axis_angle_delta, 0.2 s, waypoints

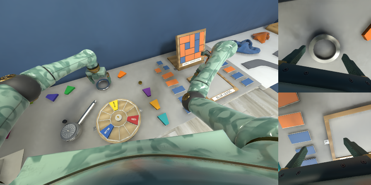R 472 -451 921, 1 0 -100, 29 -96 1, 110. L 575 208 862, 0 -1 -100, -7 -100 1, 110. Base. Camera 123 -9 1393, 52 -7 -85, -12 -99 0

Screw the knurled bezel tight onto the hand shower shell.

right position: -0.1 0.0 0.0; rotation: 0.02 0.62 -0.78 0.5
left position: -0.1 0.0 -1.5; rotation: 0.31 -0.01 -0.95 0.2
